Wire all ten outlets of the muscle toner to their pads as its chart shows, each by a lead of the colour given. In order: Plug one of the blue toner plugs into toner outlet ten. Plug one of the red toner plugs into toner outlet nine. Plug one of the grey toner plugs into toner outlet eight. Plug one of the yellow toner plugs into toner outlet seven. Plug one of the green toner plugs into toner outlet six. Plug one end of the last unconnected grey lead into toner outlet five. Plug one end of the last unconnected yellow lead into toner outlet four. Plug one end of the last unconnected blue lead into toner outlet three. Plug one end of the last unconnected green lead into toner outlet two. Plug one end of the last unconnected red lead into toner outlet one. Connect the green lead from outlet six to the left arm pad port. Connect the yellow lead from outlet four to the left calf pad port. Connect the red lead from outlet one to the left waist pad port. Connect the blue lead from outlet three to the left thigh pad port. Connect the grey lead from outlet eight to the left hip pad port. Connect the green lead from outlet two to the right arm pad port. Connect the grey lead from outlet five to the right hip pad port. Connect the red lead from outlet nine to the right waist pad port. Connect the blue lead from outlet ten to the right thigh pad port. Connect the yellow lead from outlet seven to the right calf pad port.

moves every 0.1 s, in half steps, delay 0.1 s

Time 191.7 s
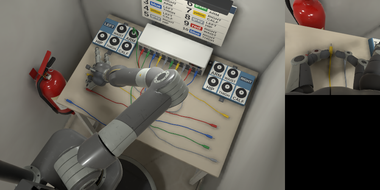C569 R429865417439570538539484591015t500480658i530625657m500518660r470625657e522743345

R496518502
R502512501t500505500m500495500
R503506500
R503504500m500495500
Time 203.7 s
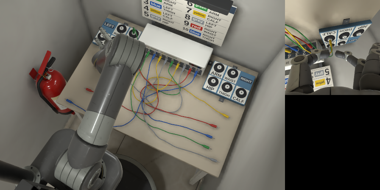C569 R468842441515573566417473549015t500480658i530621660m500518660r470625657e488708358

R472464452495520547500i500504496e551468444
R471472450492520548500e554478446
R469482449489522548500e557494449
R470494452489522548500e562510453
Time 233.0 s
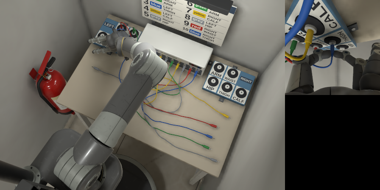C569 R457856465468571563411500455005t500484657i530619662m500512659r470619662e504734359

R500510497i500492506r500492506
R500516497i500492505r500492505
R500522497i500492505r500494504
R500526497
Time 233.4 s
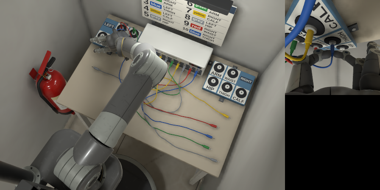C569 R457856465468570564411500455004t500485656i530609669m500512659r470609669e504735360

R500528497i500494503r500496502
R499524494
R499524494t500515492i500495502
Ri500495502r500496502
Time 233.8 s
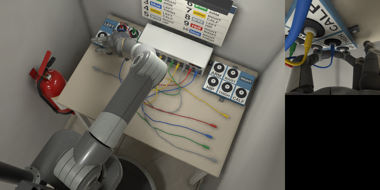C569 R457858466468570564411500455005t500485656i530601673m500512659r470603673e504736360

Ri500495502r500496502
hold
Rr500497501
hold
R499518494t500513493i500502499m500477486r500501499
R498508496t500506497i500513493m500488494r500512493
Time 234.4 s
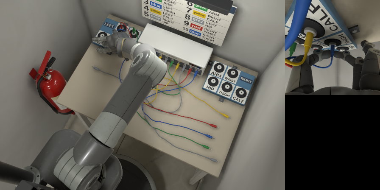C569 R457858466468570564411500455005t500485656i530595676m500512659r470597675e504736360

R498504496t500497501i500525485m500502500r500520488
R500504497t500495501i500521487m500507501r500521486
Rt500495501i500515489m500508501r500516488
Rt500495501i500508493m500507501
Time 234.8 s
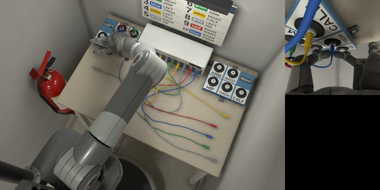C569 R457858465468571563411500455010t500482657i530617664m500515659r470616664e504736360

Rm500502501
Rt500499501
hold
R501498498t500503500m500498499
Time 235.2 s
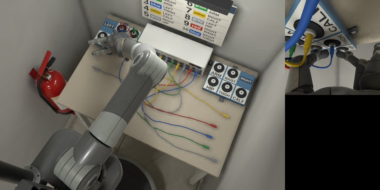C569 R457858465468571563411500455019t500478658i530624657m500520660r470624657e504736360

R501494496t500506498i500496503m500494497r500497503
R506486489t500502499i500500501m500497499r500501500
R511478480t500504498i500496504m500493497r500496504
R514468470499502502500t500506497i500494505m500489495r500494505
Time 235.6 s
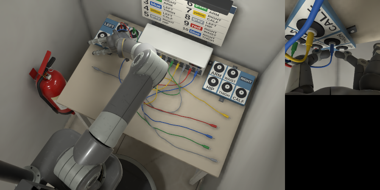C569 R458856463468571563411500455012t500481657i530623658m500516659r470624658e505734359

R516456461497504503500t500499501i500502498m500502502r500501498
R514450457495508509500r500504496
R510450459492516516500
R504456464488524524500i500502498m500503501
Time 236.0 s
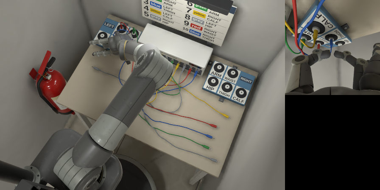C569 R461846455468571563408494460010t500482657i530623658m500515660r470623658e508724353

R493464471485530531500
R487470474482534534500
R488472477481536536500
R486474479481534536500
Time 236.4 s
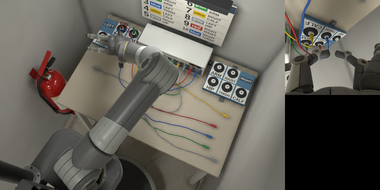C569 R459837448466570563407465490013t500481658i530624657m500517660r470624657e512715345

R489478476481534533500
R489482476481534533500
R486488476479536535500
R486490476481536536500
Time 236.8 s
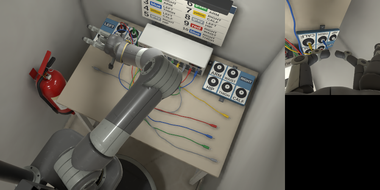C569 R457833442465571561421442522013t500481658i530625657m500517660r470624657e514712341

R488492477482534534500
R488496477479534535500
R488496477479536535500
R486498476479536532500
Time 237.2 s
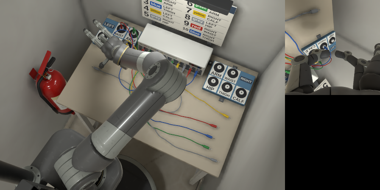C569 R454832437463570560449430550013t500481658i530625657m500517660r470624657e517712338

R489498476479534532500
R489502476479534535500
R489508476479536535500
R486512476478536533500
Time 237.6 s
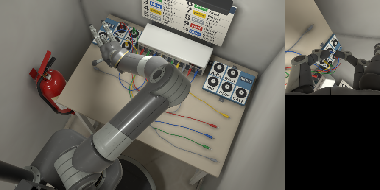C569 R452832432461570559480431569013t500481658i530625657m500517660r470624657e519713335

R486516476479534532500
R486520476479534532500
R489524476478536534500
R488526477478536533500
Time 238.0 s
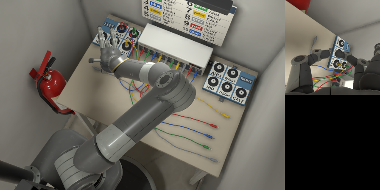C569 R449836427460570558518443580013t500481658i530625657m500517660r470624657e524718333

R486526476478534534500
R486532476477534531500
R489542478479532529500
R490550481481528526500
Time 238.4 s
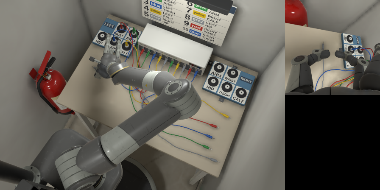C569 R446844421457570557554469578013t500481658i530625657m500517660r470624657e531733330

R491554482485524521500e525584482
R495550488490516515500e517578485
R496538492495510509500
R498522496496506505500
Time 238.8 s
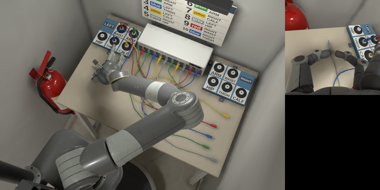C569 R444854419456570557567483572013t500481658i530625657m500517660r470624657e534746327

R500510497
hold
R500500500
hold
R495504506
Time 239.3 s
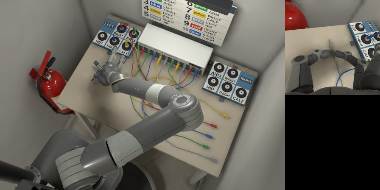C569 R444856418456570557569485571013t500481658i530625657m500517660r470624657e535749327

R487514513
R478526524
R469536534501500498500
R471540533
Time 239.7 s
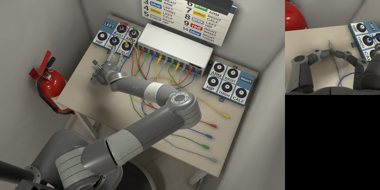C569 R441859421456570557568485571013t500481658i530625657m500517660r470624657e533753330

R481536520
R492526509
R499518502
R502512501t500506500m500495500
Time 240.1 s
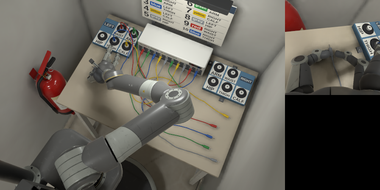C569 R437867426457570557568484571013t500481658i530625657m500517660r470624657e529761336

R500508503
Rm500495500
Rt500499500m500499500
Rt500502498i500497503m500493496r500497502
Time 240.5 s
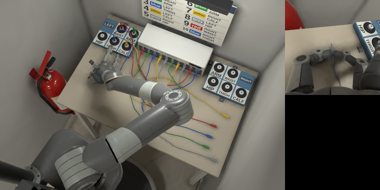C569 R437868426457570558569484571005t500485658i530625657m500513660r470624657e529763336

Rt500507495i500495505m500487491r500494505
Rt500510493i500493506m500483489r500492506
Ri500492506r500492506
Rt500512493i500492506m500482490r500492506
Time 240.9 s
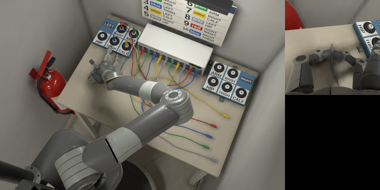C569 R437868426457570557569484571005t500485658i530620661m500512659r470619661e529763336

Ri500492506r500492505
Ri500492505r500492505
R498498499t500514491i500492505m500479486r500492505
R498490499i500492505m500478486r500492505
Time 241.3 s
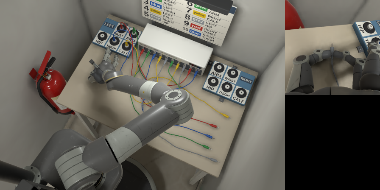C569 R437868427457570558568483571004t500485658i530610668m500512660r470613665e529763336

R498472499500500500500t500516490i500492505m500477485r500492505
R500452503500498497500i500492504r500493504
R499434507502496494500t500513492m500481489r500493504
R498418512504494488500t500510494i500495502m500485492r500493504e486412514
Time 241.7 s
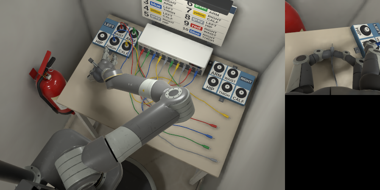C569 R437862427458570557568483571004t500485658i530600674m500512660r470605671e529756337

R500414516507490482500t500508495i500495502m500489494r500494503
R501422521510484475500m500488493r500494503
R499436530512480466500t500510494i500498501m500485492
R499454536513476459500m500486492r500496502
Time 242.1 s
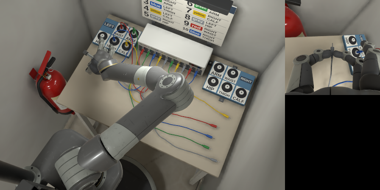C569 R437845430463572559559470575004t500485658i530594677m500512660r470597675e524734341

R501464540513474456500m500485492r500498501
R504468539514474455500t500512492m500483490
R504472539512472453500t500513491i500501500m500481488e401420535
R501478540511472452500t500515490m500479486e394432535
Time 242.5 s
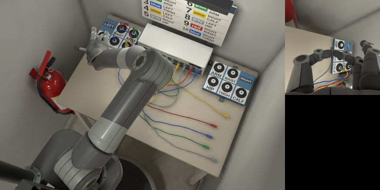C569 R438836438475576560530447579004t500485659i530594677m500512660r470594676e505713350

R503486541509472451500t500516489m500477485r500501500e391444532
R502492538506472451500e388458530
R502496538505472453500e388468527
R502500538504472451500e386480526
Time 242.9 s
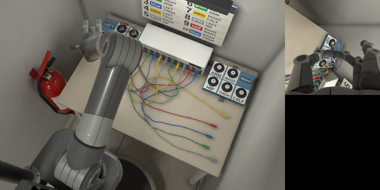C569 R438833447489578562490437577004t500485659i530595677m500512660r470595676e483701356

R504504539502472450500e387490524
R502508538502474450500e389500523
R502512538499474450500e390510521
R504518537496472451500e391522519
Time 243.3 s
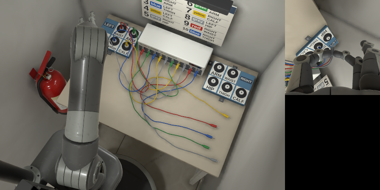C569 R439834457506577563448448568004t500485659i530595677m500512660r470595676e454699363

R504526537496472451500e394534519
R502534535495474449500e398546520
R502536535494476451500
R503538531494478457500
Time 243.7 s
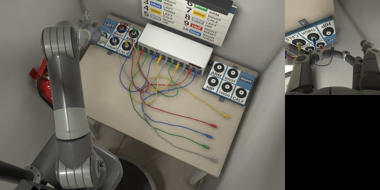C569 R440838465519575564422472556004t500485659i530595677m500512660r470595676e438705366

R504540524494482464500
R505538517496488473500
R502534510498492483500
R503530503499496492500t500515489m500479487r500499500
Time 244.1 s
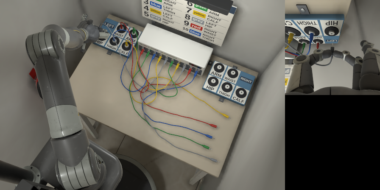C569 R440846471529571564411497545004t500485659i530595677m500512660r470595676e424716369

R503522500t500512492i500499500m500484491r500497501
R501516498t500508494i500498500m500490495r500496501
R501508498r500499501
Rr500501500
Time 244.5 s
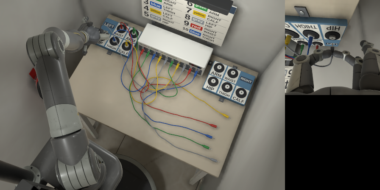C569 R441851471531570564410500543004t500485658i530593677m500512661r470592677e423721370

Ri500501500m500489494
hold
R500500500
R502502501
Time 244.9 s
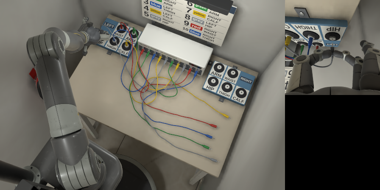C569 R441851471531570564410500543004t500485658i530594677m500512661r470593677e423721370

R502506501503500500500
R503510503506500499500
R503514503507500498500
R503512503506500499500
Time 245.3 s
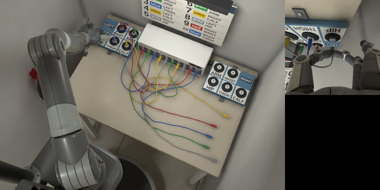C569 R441853472531568566410499543004t500485658i530594677m500512661r470593677e423723371

R502510501
R502510501
R500508500
R500504500
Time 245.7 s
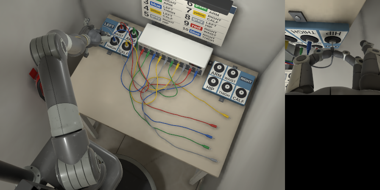C569 R442856472531567567410499543004t500485658i530594677m500513661r470593677e424726372

hold
hold
R500502497
R498502496
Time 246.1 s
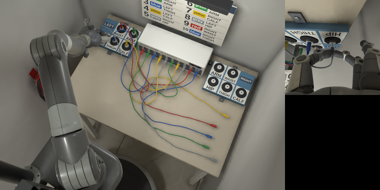C569 R442856472531567567410499543004t500485658i530594677m500513661r470593677e424726372

R498502493
R498504493t500509494i500501499m500486492r500502499
R498506496t500511493m500484490
R500510497t500512492m500482488
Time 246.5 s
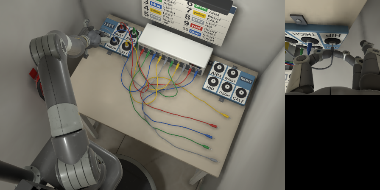C569 R441856471531567567410499543004t500485658i530594677m500513661r470594677e424726372

R498510499t500513492m500479487
R498512499t500515490m500477485
Rm500476484
hold
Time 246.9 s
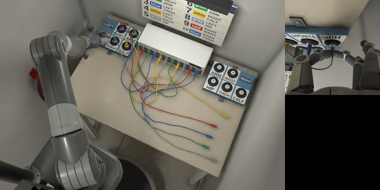C569 R441857471531567567410499543004t500485658i530595676m500513661r470595676e423727372

hold
R500504500t500512493m500481489
R500500500t500504498m500493497
Rt500499500m500501500
Rt500498500m500502500
